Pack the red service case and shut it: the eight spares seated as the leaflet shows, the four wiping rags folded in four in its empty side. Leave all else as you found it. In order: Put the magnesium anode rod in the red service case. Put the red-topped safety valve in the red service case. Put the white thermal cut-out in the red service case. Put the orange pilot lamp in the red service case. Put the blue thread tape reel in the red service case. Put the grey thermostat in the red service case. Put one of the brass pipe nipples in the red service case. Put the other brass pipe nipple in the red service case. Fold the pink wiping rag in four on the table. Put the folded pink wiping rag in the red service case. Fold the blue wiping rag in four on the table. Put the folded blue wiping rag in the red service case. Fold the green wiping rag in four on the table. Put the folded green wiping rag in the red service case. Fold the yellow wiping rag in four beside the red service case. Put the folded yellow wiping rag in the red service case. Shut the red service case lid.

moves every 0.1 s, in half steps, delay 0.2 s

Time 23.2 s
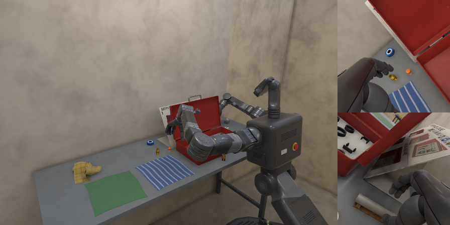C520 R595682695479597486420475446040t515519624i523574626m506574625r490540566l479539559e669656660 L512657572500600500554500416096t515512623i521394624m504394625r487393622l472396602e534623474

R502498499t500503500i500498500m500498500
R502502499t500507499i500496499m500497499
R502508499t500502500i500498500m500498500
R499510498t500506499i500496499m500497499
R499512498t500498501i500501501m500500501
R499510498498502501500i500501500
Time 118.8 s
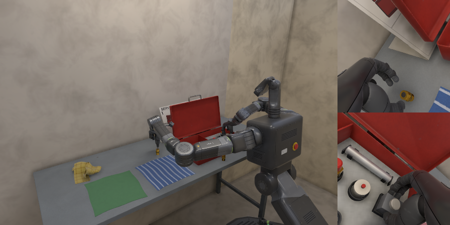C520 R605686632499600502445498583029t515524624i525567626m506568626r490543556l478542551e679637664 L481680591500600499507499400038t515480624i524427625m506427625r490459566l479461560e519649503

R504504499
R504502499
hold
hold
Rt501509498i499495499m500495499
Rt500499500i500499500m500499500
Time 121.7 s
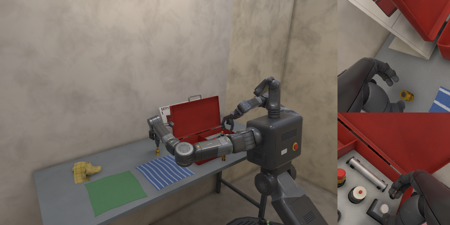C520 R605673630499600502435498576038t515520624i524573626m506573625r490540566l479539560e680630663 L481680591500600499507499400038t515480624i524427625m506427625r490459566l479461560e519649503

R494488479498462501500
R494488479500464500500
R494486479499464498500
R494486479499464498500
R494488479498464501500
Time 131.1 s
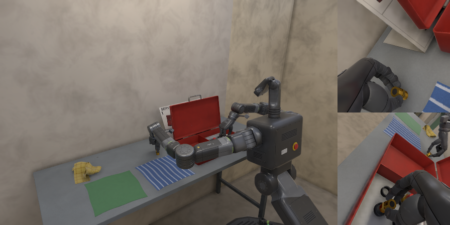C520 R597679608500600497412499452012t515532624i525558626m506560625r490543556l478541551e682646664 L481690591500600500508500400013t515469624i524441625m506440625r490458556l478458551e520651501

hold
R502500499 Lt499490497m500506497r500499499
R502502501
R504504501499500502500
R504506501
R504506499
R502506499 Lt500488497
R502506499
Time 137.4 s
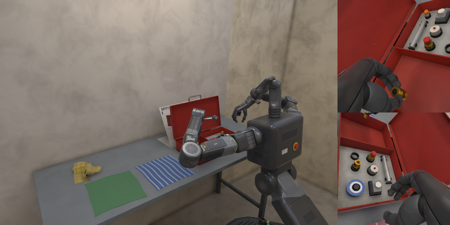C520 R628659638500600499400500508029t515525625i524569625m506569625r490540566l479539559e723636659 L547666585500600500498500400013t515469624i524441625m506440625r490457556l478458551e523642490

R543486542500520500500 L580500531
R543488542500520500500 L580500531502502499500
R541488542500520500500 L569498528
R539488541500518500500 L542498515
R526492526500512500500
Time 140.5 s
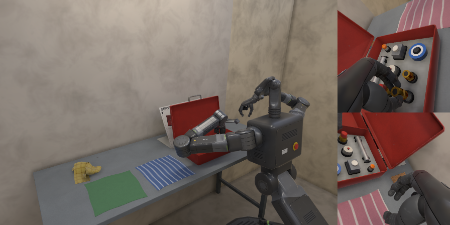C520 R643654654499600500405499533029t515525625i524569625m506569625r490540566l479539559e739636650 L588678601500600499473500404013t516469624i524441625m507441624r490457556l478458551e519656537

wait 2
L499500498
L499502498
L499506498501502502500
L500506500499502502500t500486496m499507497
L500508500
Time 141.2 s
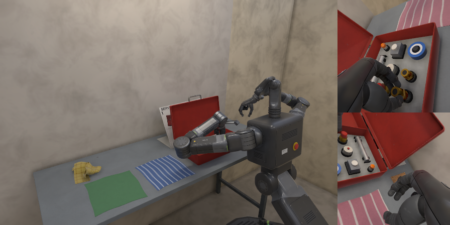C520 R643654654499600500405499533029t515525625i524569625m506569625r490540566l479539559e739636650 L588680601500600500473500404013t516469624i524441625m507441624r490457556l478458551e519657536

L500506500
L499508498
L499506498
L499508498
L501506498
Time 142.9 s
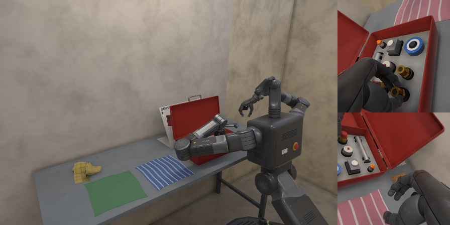C520 R643654654499600500405499533029t515525625i524569625m506569625r490540566l479539559e739636650 L588685601499600499472499404013t515469624i524441625m506441624r490457556l478458551e520660535

Lt500501500i500501500m500501500
Li500499500m500499500
Lt500501500i500498500m500498500
Lt500501500i500497500m500497500
Lt500502500i500497500m500497500
Lt500505500i500494500m500495500r500501504l500501503
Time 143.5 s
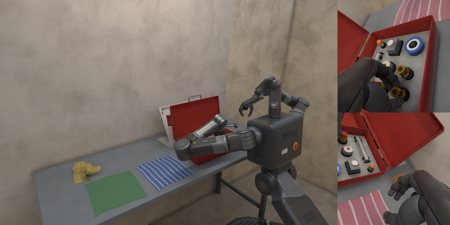C520 R643654654499600500405499533029t515525625i524569625m506569625r490540566l479539559e739636650 L588685601499600499472499404016t515471624i524440625m506440625r490457556l478458551e520660534

Lt500503500i500494500m500495500
Lr500502507l501502506
Ll500501503
Lr500500503l500500503
Lr500500502l500500502
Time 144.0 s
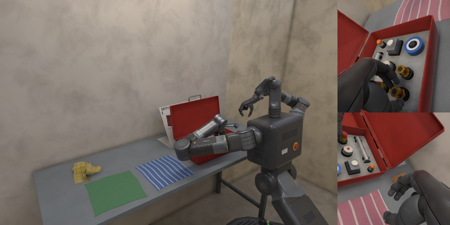C520 R643654654499600500405499533029t515525625i524569625m506569625r490540566l479539559e739636650 L588685601499600499472499404027t515475624i524433625m506433625r490459562l478460556e520660534

Lr500500502
hold
Lr500500502l501500501
L501496498
L501484498
L501468498l500501501
L499450496
L495442497
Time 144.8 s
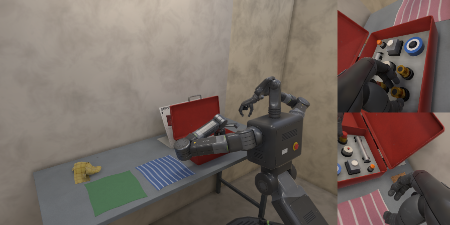C520 R643654654499600500405499533029t515525625i524569625m506569625r490540566l479539559e739636650 L588684601499600499472499404027t515475624i524432625m506432625r490459566l479460559e520660535

L487442498
L476450497500502500500
L463460494
L451468496501504498500
L443472496
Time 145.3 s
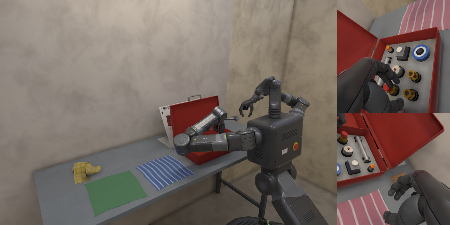C520 R643654654499600500405499533029t515525625i524569625m506569625r490540566l479539559e739636650 L586671601499600499472499404027t515475624i524432625m506432625r490459566l478461560e518653536

L438474495502504499500
L440476495500504500500
L442478494500504500500
L453480495
L465486496
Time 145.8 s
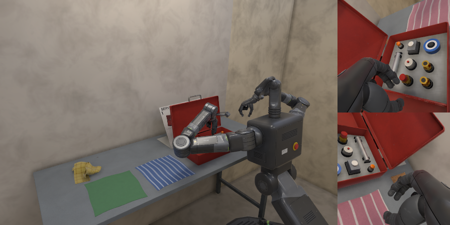C520 R643654654499600500405499533029t515525625i524569625m506569625r490540566l479539559e739636650 L574665600500600500469500405027t515475624i524432625m506432625r490459566l478461560e517650524

L482492497500502500500
hold
hold
L502498499
hold
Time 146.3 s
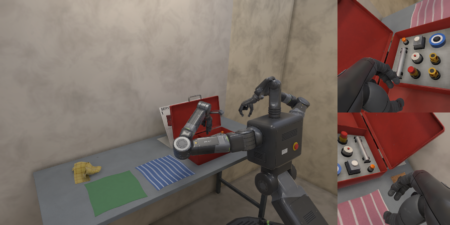C520 R643654654499600500405499533029t515525625i524569625m506569625r490540566l479539559e739636650 L564662599501600500467500405027t515475624i524432625m506432625r490459566l478461560e517649519

B499497500
B496490500
B491478500
B485466500
B481456500
B478447500
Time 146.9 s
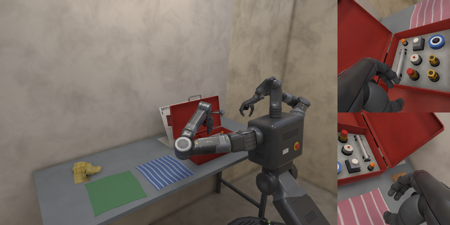C520 R646654655500600500405500533029t515525625i524569625m506569625r490540566l479539559e743636651 L567662600501600500467500405027t515475624i524432625m506432625r490459566l478461560e521649520

B476442500
B474439500
B474439500
B475440500
B477444500
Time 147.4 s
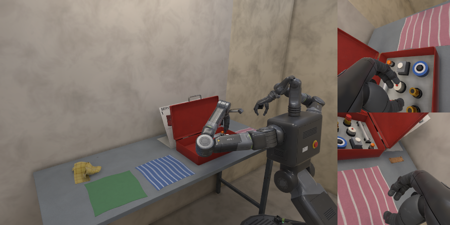C520 R674654659499600500405499533029t515525625i524569625m506569625r490540566l479539559e773636656 L595662605501600500467500406027t515475624i524432625m506432625r490459566l478461560e550649525

B479450500
B482458500
B487469500
B491480500
B496491500
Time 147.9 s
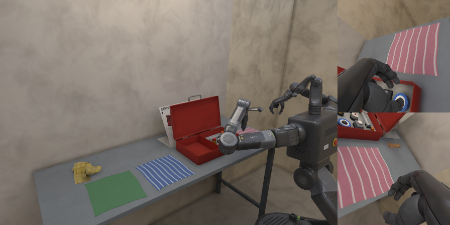C520 R707654665499600500406499533029t515525625i524569625m506569625r490540566l479539559e802636661 L629662610500600500467500405027t515475624i524432625m506432625r490459566l478461560e580649530

hold
hold
hold
hold
hold
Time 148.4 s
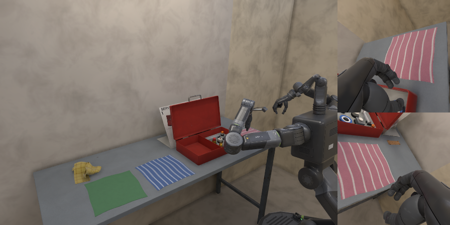C520 R712654666500600500405499533029t515525625i524569625m506569625r490540566l479539559e807636662 L633662611501600500467500405027t515475624i524432625m506432625r490459566l478461560e586649530

hold
hold
hold
R487508500500504500500t500499500i500502500m500502500 L503506512500492500500t500502500i500497500m500497500
R476518503500510500500 L505512526500484500500
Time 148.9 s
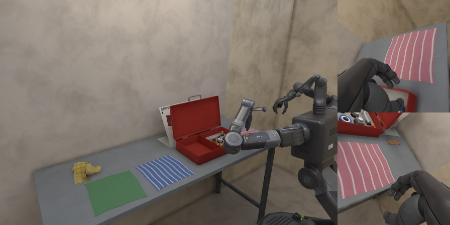C520 R712654666499600500405499533029t515525625i524569625m506569625r490540566l479539559e808636662 L633662611500600500467500405027t515475624i524432625m506432625r490459566l478461560e586649531

R462530505500514500500i500501500 L509520539500476500500i500498500
R454536507500518500500 L510524547500470500500
R450540506500520500500 L511526553501466502500
R449540504502520499500 L511526553501466502500
R450538506502520499500 L511526553501466502500
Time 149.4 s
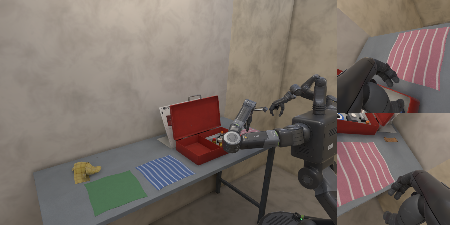C520 R705660667499600500409500541032t514524625i524570625m506570625r490540566l479539559e802637666 L635666618501600500482500402032t515476624i524430625m506429625r490459566l478461560e586651538

R449538504502520499500 L513528552502466499500
R452540506500520500500 L513528550502466499500
R455542503500520500500 L512532547501468502500
R461548503500518500500 L508538541501472502500
R469552501502514499500 L508544533501478502500
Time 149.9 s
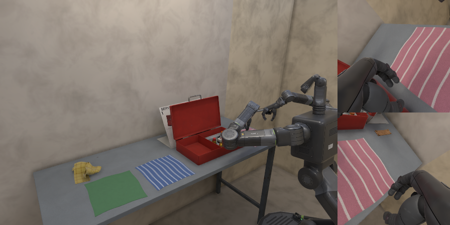C520 R693670669500600500417500556032t514524625i524570625m506571625r490540566l479539559e788640672 L637673632501600500511500401032t515477624i524430625m506429625r490459566l478461560e589654554

R475556499502512499500e469522507 L505550524500482500500
R479558498501512502500e474522503 L503554518500484500500
R483560499501508502500 L503558512
R489560499500506500500 L502558508502496499500
R496548499 L501546502
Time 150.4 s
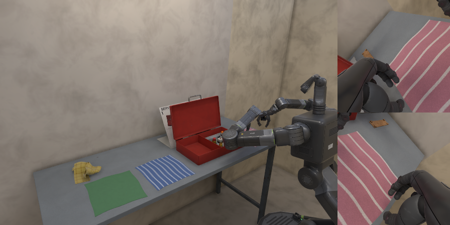C520 R685682670501600500424501565032t514524625i524570625m506571625r490540566l479539559e779645674 L639683639500600499529499404032t515477624i524430625m506429625r490459566l478461560e593660563

R499532498 L499532498
R501516498 L501516498501500502500
hold
hold
hold
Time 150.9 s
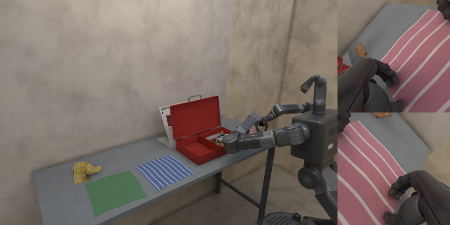C520 R683695670501600500427501568032t514524625i524570625m506571625r490540566l479539559e778650674 L639695641500600500531500405032t515477624i524430625m506429625r490459566l478461560e594666561

hold
hold
L500496500
hold
L500496500
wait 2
L499498498
R499500498 L499500498
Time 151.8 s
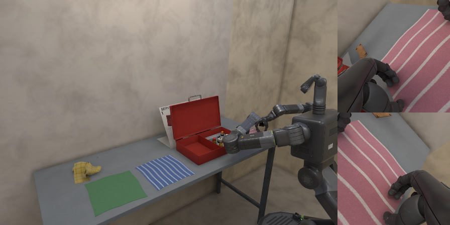C520 R683695670501600500427501568032t514524625i524570625m506571625r490540566l479539559e778651674 L639695641500600500531500405032t515477624i524430625m506429625r490459566l478461560e594666561

R499502498 L499502498
R501504498 L501504498
R501502498
R501502498 L501502498
hold
hold
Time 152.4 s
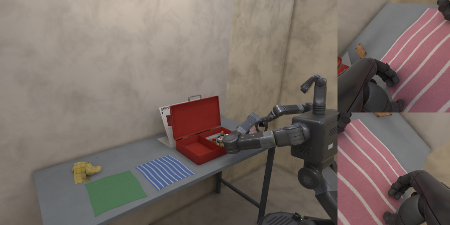C520 R683696670501600500427501568032t514524625i524570625m506571625r490540566l479539559e778651674 L639696641500600500531500405032t515477624i524430625m506429625r490459566l478461560e594666561

hold
Rt501506500i500496500m500496500 L499500498t500495500i500505500m500504500
L499502498
Rt500506500i500496500m500496500 Lt500495500i500505500m500504500
Rt500505500i500495500m500496500 L501504498t500496500i500505500m500504500
Rt500505500m500496500 Lt500496500i500505500m500504500
Rt500505500i500495500m500496500 L502502499t500496500i500505500m500504500
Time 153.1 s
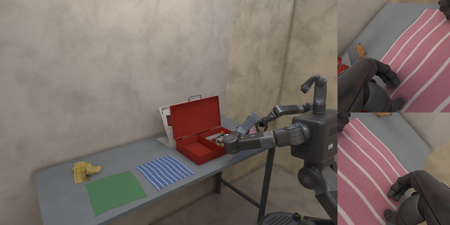C520 R683696670501600500427501568022t515529625i524566625m506567625r490540566l479539559e778651674 L639696641500600500531500405024t515472624i524434625m506433625r490459566l478461560e594666561

Rt500505500i500495500m500496500 Lt500496500i500505500m500504500
Rt500505500i500495500m500496500 Lt500496500i500505500m500504500
Rt500505500i500495500m500496500 Lt500496500i500506500m500504500
R499500498t500505500i500495500m500495500 Lt500495500i500506500m500504500
Rt500506500i500495500m500495500 Lt500495500i500506500m501504500
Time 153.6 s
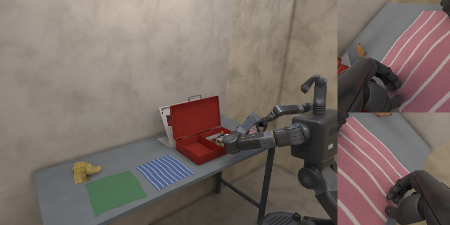C520 R683696670501600500427501568010t515536625i524560625m506561625r490540566l479539559e778651674 L639696641500600500531500405013t515468624i524441626m506439625r490459566l478461560e594666561

Rt500507500i500494500m500495500 Lt500495500i500506500m501504501
R502502499i500494499m500495500 L501502498t500494500i499506499m500504500
Rt500505499i499493499m500495500 Lt500494500m500505500
Rm500495500 Lt500493500m500506500
Rm500494500 L499502498t500497499
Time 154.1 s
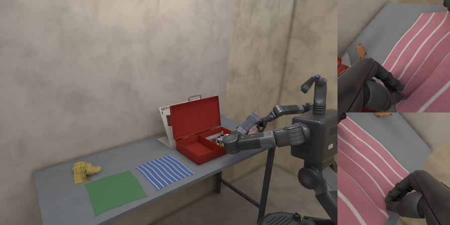C520 R683696670500600500427500568000t515543626i525552626m506553625r490540566l479539559e778651674 L639696641500600500531500405000t515462625i524450626m507446626r490459566l478461560e594666561

Rt501510497m500497498 Lt501495498m499502499
Rt502521492i497491496m499493495r500501498l500501498 Lt502483494i498508497m499507496r500500498l501500499
Rt504532486i495487494m499489492r500500497l501500497 L501502496t503472489i496512495m499511493r500500497l501500497
R501500498t504532485i495486494m499487492r500500497l501500497 Lt504466485i495515493m498515492
Rr500500497l501500497 L501500498r500500497l501500497
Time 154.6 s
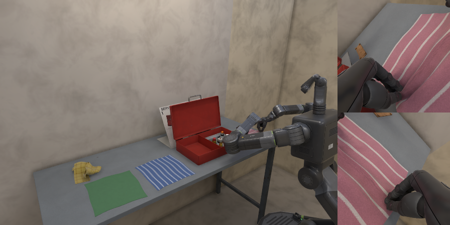C520 R683696670501600500427500568000t515544625i524550625m506550625r490540566l479539559e778651674 L639696642500600500531500405000t514462626i524451625m506449626r490459566l479461560e594666561

Ri498483493r500500497 Lm496514492r500500497l501499497
Rr500500497l500500498
Rr500500497l500500498 Lr500500497l500500498
Ri495487494l500500498 Lm499514492l500500498
Rr500501497l500501498 Li497517492r500499497l500500498
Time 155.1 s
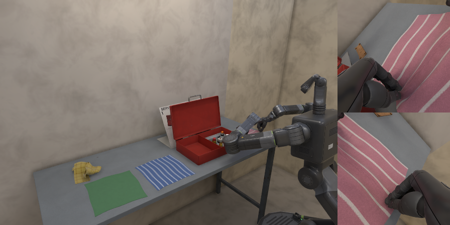C520 R683696670501600500427501568000t514548624i524550625m504549625r490540561l479539555e778651674 L639696641500600500531500405000t514460625i522450626m507449626r490460561l479461555e594666561

Lr500499497l500499498
R500492500l500501499 L499494498m500514492
R500486500r499501499l500501499 L499486498i495515493r500499498l500499499
R500476500 L499478498l500499499
R501472498t505527487r500501499l500501499 L502472499r499499499
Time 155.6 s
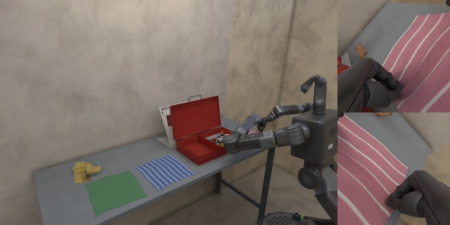C520 R683696670501600500427501568000t514550624i522550625m504549624r490541557l479540552e778651674 L639696641500600500531500405000t514459625i524451625m505449625r490459557l479460552e594666561

R501470498r500502499 L502470499r499499499
R501472498t501495501i502501500m502502501r500501500l500500501 L501470498l500499500
R501470498t501494501r500499504l501499504 L501470498
R499470498r500498507l501498506 L501470498
R499476498t501505497i498495498m500495498 L500476500
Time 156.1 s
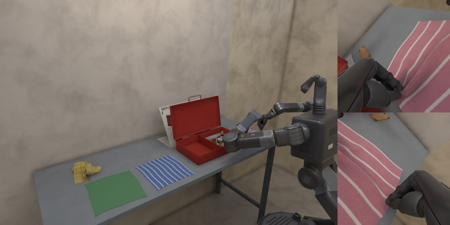C520 R683690670501600500427500568000t514549624i523550626m505549624r490543556l478542551e778649674 L639690641500600500531500405000t514459625i525452625m505449625r490457556l478458551e594664562

R500482500t501504497i498495498m499496498r500501498l500501498 L500482500
R501488498t501500499i499498500m499499500r500500497l501501498
Rt501497500i500499500m499501501r500500497l500501498
Rt501498500r499500500
Rt500498500i501500500r500500501l500499501
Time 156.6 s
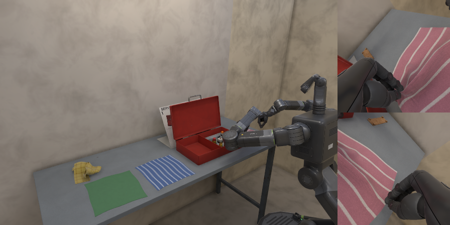C520 R683685670501600500427501568000t515548623i524550625m505549625r490541559l479541554e777646675 L639685641500600500531500405000t514459625i525452625m505449625r490457556l478458551e594661564

Rm500502500r500500502l501499502
Rr500500502 L501496498
Rt500499500m500502501
Rt500499499i501501500m499502501
Rt500495500i502506501m499501500
Rt500485503i502521504m499495492
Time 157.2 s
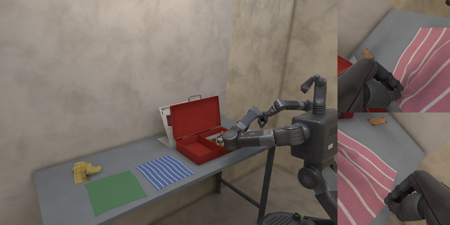C520 R683685670501600500427501568000t515546622i525550626m505550625r490541561l479540556e777646675 L639685641500600500531500405000t514459625i525452625m505449625r490457556l478458551e594661564

Rt498463504i499540503m499490474r500500502l500500501
Rt498457503i495548499m501495460l500500502
Rt500456497i493535496m500501465r500500502l500499503
Ri495522495m500506478r500500502
Ri495511496m500503491r500500502
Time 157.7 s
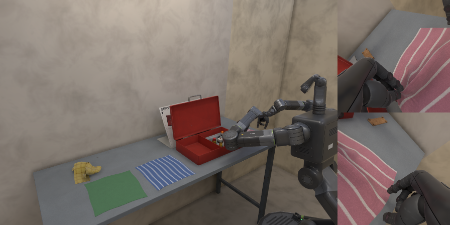C520 R683685670501600500427501568021t514522626i526576630m505540606r490541562l479540556e777646675 L639685641500600500531500405000t514459625i525452625m505449625r490457556l478458551e594661564

Rt501495499i496505498m501501496l500500501
Ri497502499r500499501
Rm501499499r500499501
R499498498t500510502i499496501 Lt504471486i494513494m499513492
R498500501t500513502i499491502m501499499 Lt503474489i494511495m500512494
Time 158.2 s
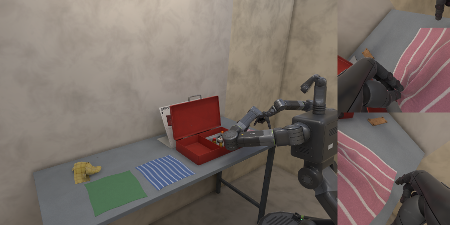C520 R683685670501600500427501568075t515486622i517607623m505545575r490541565l478539559e777646675 L639685641500600500531500405000t514459625i525452625m505449625r490457556l478458551e594661564

R496502501t500513501i499488501 Lt503476490i495511495m499511494
R492506502t500510501i499486501 Lt502478491i497512495m497509495
R490506501501500502500t500506500i500487500 Lt502479492i498512495
R490506503i500488500 Lt502480492
R492506502t500502498i500489500 Lt502481493i497511496m498509496
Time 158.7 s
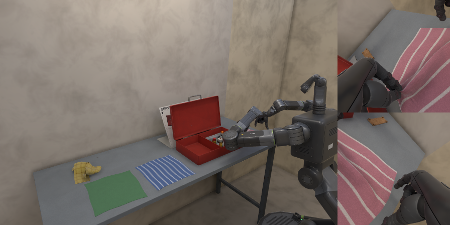C520 R682686670501600500427501568053t515501626i515593625m506544574r490540566l478539560e776647675 L639685641500600500531500405000t515459625i523449626m508449626r490457556l478458551e594661564

R492506502t500507499i500488500 Lm498508496
R492506500t500511500i500490500
R490506503t500512500i500495500
R492508502t500511500i500497500 Lt502481493i496509496
R494508502t500499500i500498500
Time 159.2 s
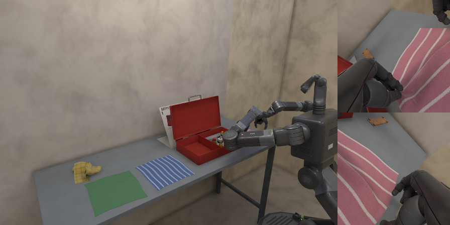C520 R680688671500600500427500568034t515510624i515574625m506544574r490540566l478539560e775648675 L639685641500600500531500405000t515460625i525450626m506449626r490457556l478458551e594661564

R498510499t500502500i500493499m500500499r500500499l501500499
R498510499i500499500m500500501r500501500l501500500
R499512498t500505500i500501500m500500501
R500510500t500502500i500501500r500500501 Lt502482493
R501510498t500507499i500494499m500500498r500500499l500500499
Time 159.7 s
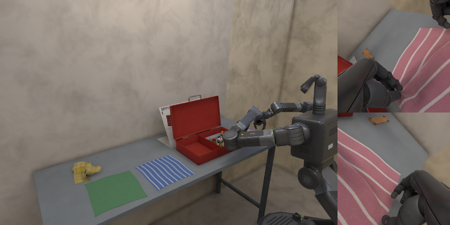C520 R679690672500600500427500568024t515517624i515569625m506544573r490540565l479539559e773650675 L639685641500600500531500405000t514459625i524450626m506449626r490457556l478458551e594661564

R501510498t500502500i500501500m499500500r500499500l500500501
R501512498l500500501
R502512499m500500501r500500501l500500501
R502512499
R499508498e502498501
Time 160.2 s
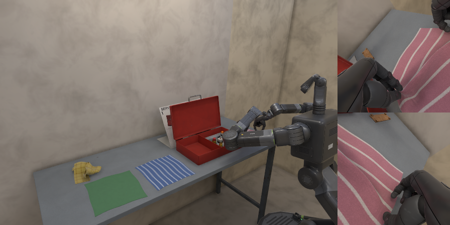C520 R678694671500600500427500568019t515523624i516570625m506544574r490540566l479539560e773651675 L639685641500600500531500405000t514459625i524450626m506449625r490457556l478458551e594661564

R499504498
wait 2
R501498498
R501500498
R501502498
R502502499
R502504499
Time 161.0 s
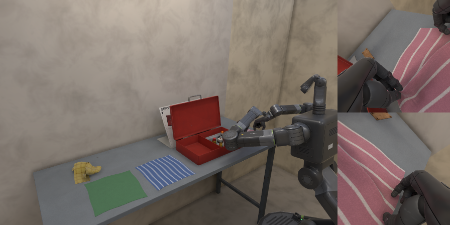C520 R678696672500600500427500568021t515522624i516571625m506544574r490540566l479539560e774652675 L639685641500600500531500405000t514459625i524450626m506449625r490457556l478458551e594661564

hold
R499502498
hold
hold
R502502499i499500500
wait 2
Rt500501500
Rt500505500i500495500
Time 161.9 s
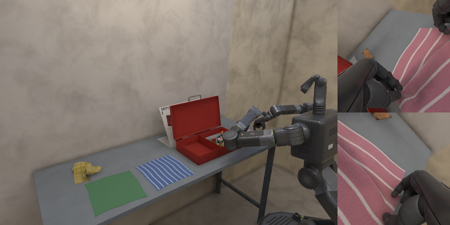C520 R678696672500600500427500568021t515522624i515571625m506544574r490540566l479539560e774652675 L639685641500600500531500405000t514459625i524450626m506449625r490457556l478458551e594661564

hold
R502500499t500505500i500495500
Rt500504500i500495500
Rt500504500i500495500
R501502498t500504500i500495500
Rt500505500i501494500
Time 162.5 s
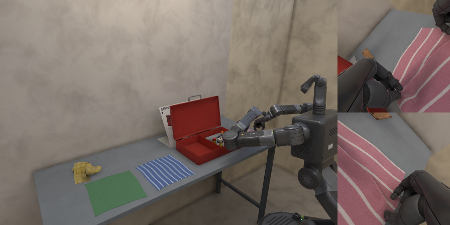C520 R678696672500600500427500568012t515527624i515565626m506544574r490540566l479539560e774652675 L639685641500600500531500405000t514459625i524450626m506449625r490457556l478458551e594661564

Ri501494500
Rt500505500i501494500
Rt500505500i500494500
Rt500505500i500494500
Rt500505500i501494499
